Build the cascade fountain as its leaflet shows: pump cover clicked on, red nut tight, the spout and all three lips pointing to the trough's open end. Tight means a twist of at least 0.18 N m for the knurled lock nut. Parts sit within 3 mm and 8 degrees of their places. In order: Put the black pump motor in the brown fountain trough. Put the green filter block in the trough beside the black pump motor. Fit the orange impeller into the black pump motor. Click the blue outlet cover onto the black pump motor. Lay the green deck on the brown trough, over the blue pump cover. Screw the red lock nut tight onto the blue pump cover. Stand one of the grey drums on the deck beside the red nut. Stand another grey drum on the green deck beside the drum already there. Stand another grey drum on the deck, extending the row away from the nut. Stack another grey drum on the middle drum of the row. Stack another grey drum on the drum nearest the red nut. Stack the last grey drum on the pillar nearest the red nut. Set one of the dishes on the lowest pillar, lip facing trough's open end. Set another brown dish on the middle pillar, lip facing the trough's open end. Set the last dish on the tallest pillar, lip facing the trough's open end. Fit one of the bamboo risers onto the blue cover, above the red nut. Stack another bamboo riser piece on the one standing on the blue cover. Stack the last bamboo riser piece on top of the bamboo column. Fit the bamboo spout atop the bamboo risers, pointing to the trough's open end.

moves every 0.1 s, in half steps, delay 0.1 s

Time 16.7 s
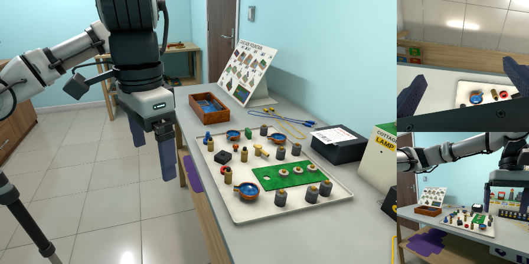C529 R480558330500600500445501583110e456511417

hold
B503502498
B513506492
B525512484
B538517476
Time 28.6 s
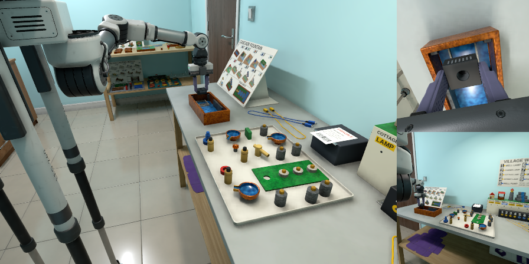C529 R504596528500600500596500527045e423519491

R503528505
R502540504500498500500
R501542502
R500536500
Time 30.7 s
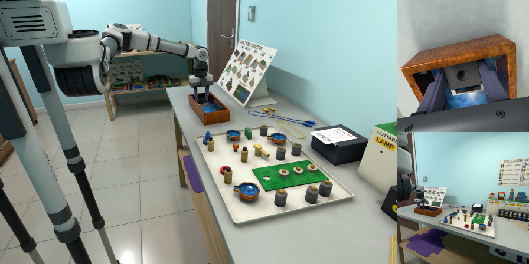C529 R504610529500600500596500528047e424527493

hold
R500488500
R500456500
R505428488500504500500
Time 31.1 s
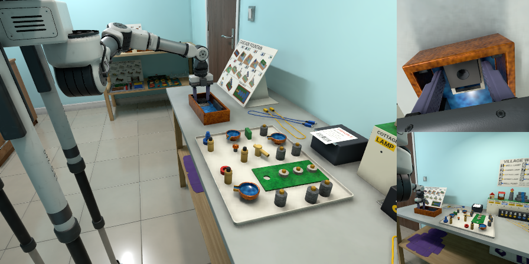C529 R504606529500600500596500528054e424525492

R520422459500512500500
R535438427500526500500
R550468402500542500500
R559494389500558500500
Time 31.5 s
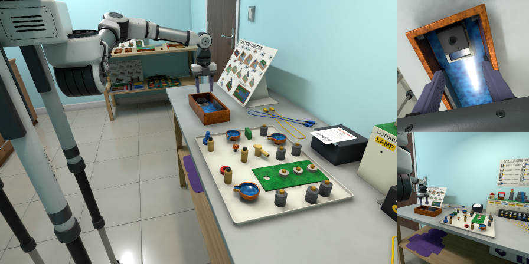C529 R511593515501600500600499510054e425516490

R563504382498570501500
R560504381498576501500
R560504381500582500500
R560506381500584500500
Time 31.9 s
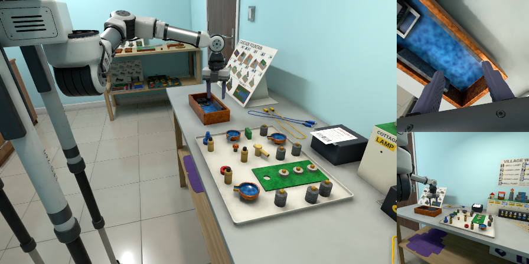C529 R522594493500600500593500463054e431516490

R560504381498584501500
R561504383498582501500
R561504383500576500500
R559506384500568500500
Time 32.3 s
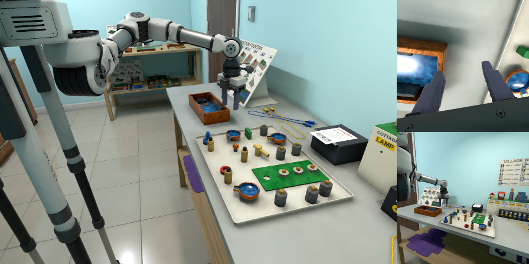C529 R536595464500600500549501413054e450518487

R554506393499558498500
R548510407497544499500
R535518431498528501500
R523520455500514500500
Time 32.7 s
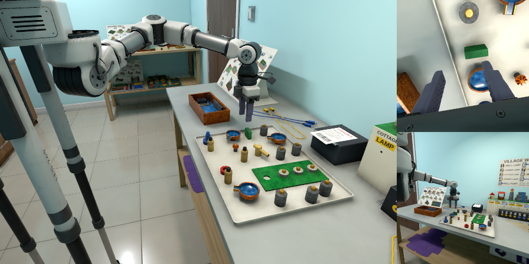C529 R545598444499600500517500401054e464521482

R510512480
hold
hold
hold
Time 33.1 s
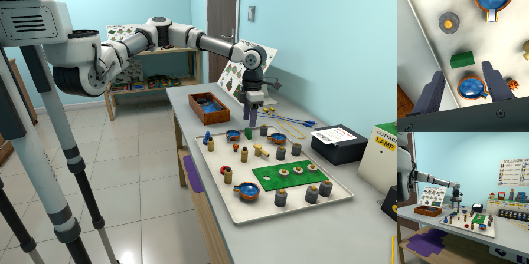C529 R546599441500600500515500401054e467522481

R501514502
R500530500
R500538500
R500536500
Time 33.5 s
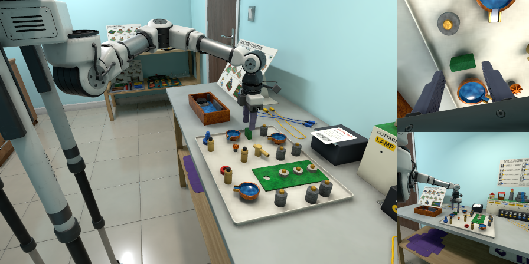C529 R546603441500600500515500401054e467524481

R500528500
R500520500
R500510500
hold
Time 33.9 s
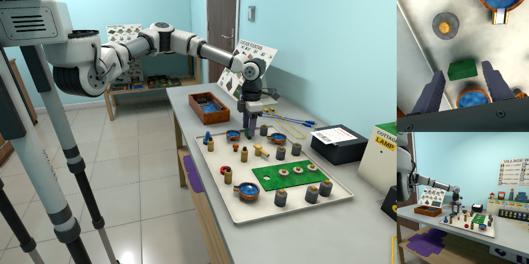C529 R547609441500600500515500401054e468527481

hold
R500500500500502500473
hold
R500500500500500500500
hold
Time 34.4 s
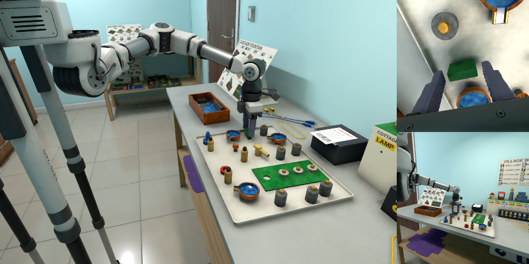C529 R546609441500600500514500401041e468527481

hold
hold
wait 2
R500462500
R499422503
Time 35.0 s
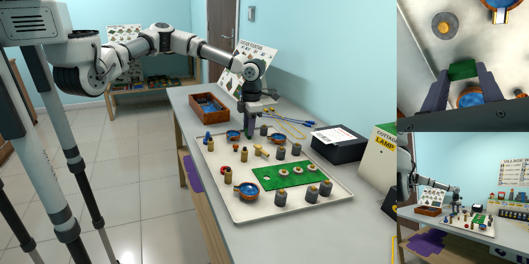C529 R547606441500600500514500401039e467526481

R494394514500496500500
R484394530500490500500
R466430566500470500500e440466518
R447476600498448501500
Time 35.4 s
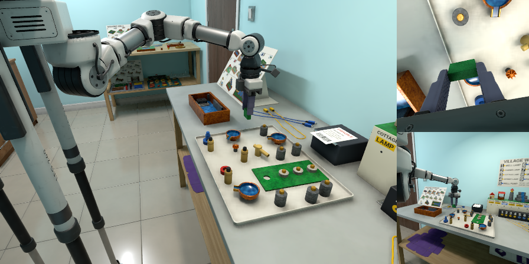C529 R544587446501600500520500402039e463517482

R437508618498430501500
R437516620501420502500
R437518620501414502500
R437520620500408500500
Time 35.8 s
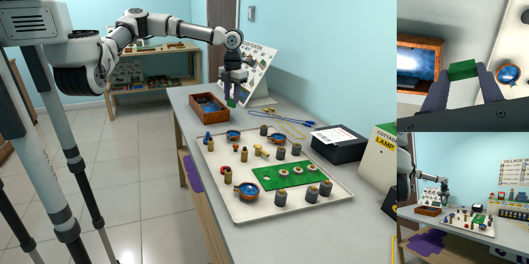C529 R532588471500600500567500426039e445514487

R437520620502408499500
R437518620503410501500
R437518620501414502500
R439520617500422500500
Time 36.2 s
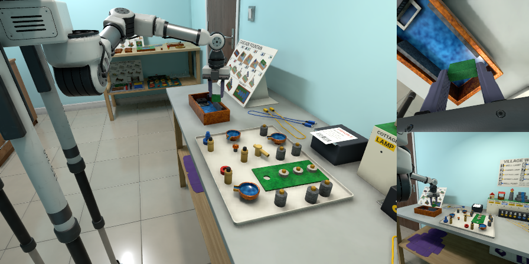C529 R517593500500600500600500491039e429514490

R443526606500438500500
R451532591503454501500
R467540561503474501500
R485542532
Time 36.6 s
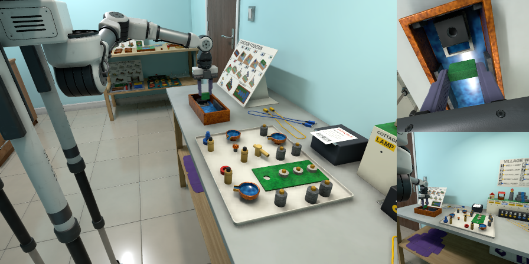C529 R507599519500600500596500527039e424518491

R495526512
R499508503500500500500
hold
hold
R500502500
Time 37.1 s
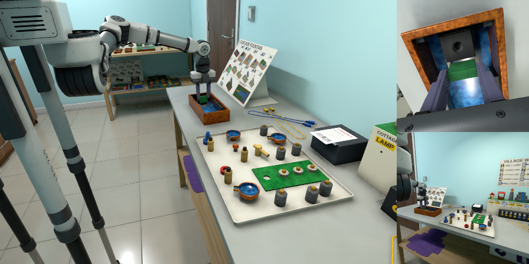C529 R507603521500600500596500527039e424520491

R500506500500498500500
R500510500
R502512499
R500514500
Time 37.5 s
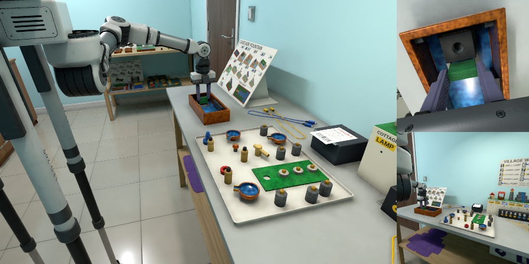C529 R507604521500600500596500528039e424521492

R500514500
R500514500
R500512500
hold
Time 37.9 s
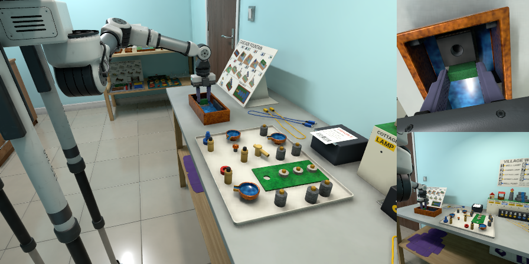C529 R507607521500600500596500528039e425522492

hold
R500504500500500500510
R500504500500500500509
hold
hold
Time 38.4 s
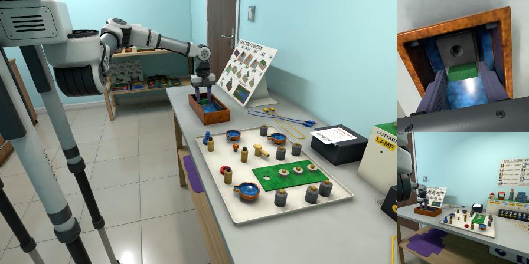C529 R507608521500600500596500528049e425523492

R499494498
R499462498
R499426498500500500486
R504396489e488452488
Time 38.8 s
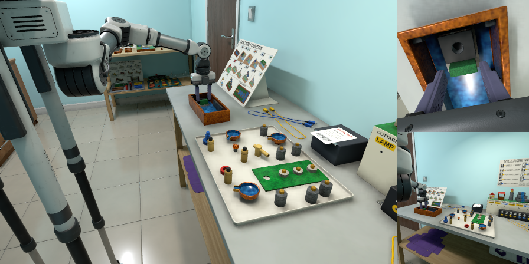C529 R507600521500600500596500528034e424518491

R507392470
R519430430
R529476392e500488496
R535504371e505506502
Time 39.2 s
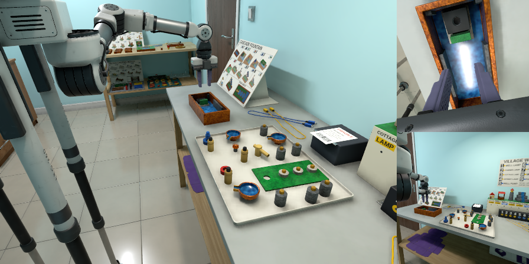C529 R510585507500600500596500528034e422511489

R535514371e518502500
R535516371e530494498
R532518371e536518505
R532516371e547526506
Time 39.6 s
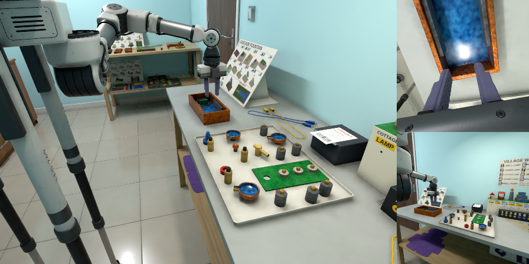C529 R516588483500600501596500528034e426510489

R533518372
R535516371
R534516370500502500500
R532516371
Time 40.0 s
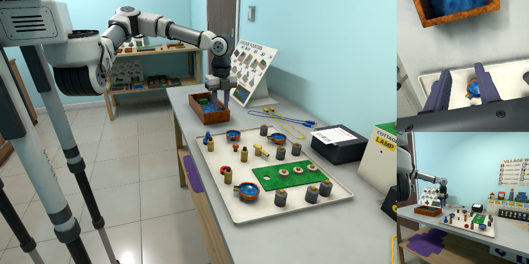C529 R522591455500600500596500528034e438513488

R533518372
R532518379
R529518392
R522522418e567516474
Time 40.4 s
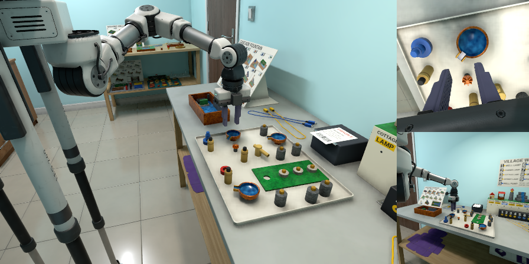C529 R529595428500600500596500528034e457513483

R515526444e546520484
R506518471
hold
R500500500
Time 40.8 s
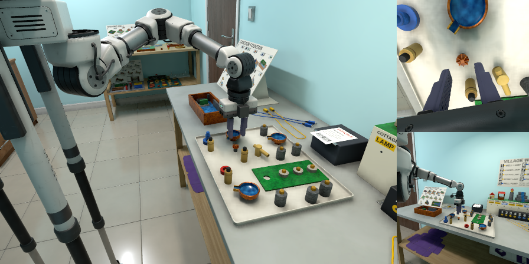C529 R531599418500600500596500528034e468515478

hold
R500502500
R500516500
R500532500
R500542500
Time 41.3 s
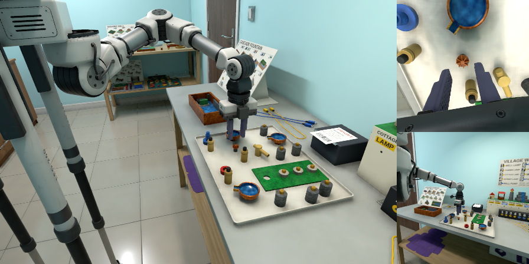C529 R531602418500600500596500528034e469517478

R501542502
R500532500
R500522500
R500512500
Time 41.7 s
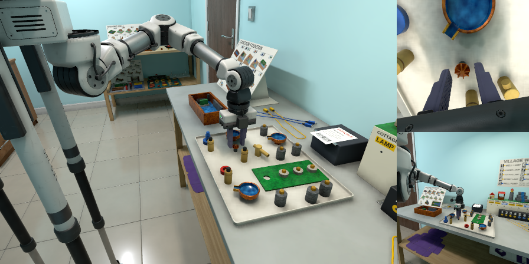C529 R531610418500600500596500527034e470521478

hold
hold
R500498500500500500466
hold
hold
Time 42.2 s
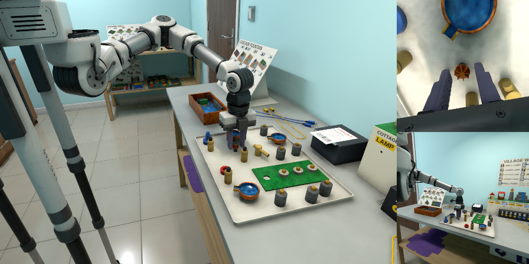C529 R531610418500600500596500527034e470521478

hold
hold
hold
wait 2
R498464505
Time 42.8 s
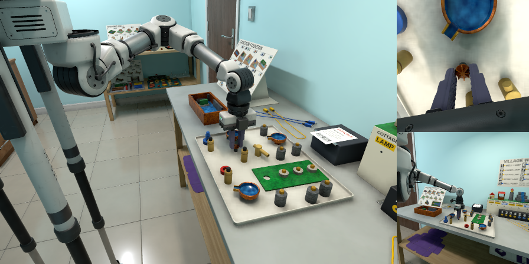C529 R531610418500600500596500527020e470521478

R495430518
R484434559
R472460603
R467478628
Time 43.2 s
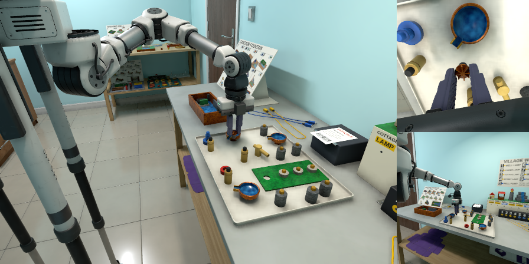C529 R529599427500600500596500527020e464515480

R465484633e400500533
R464488631e404504527
R464488631e416506519
R465488633
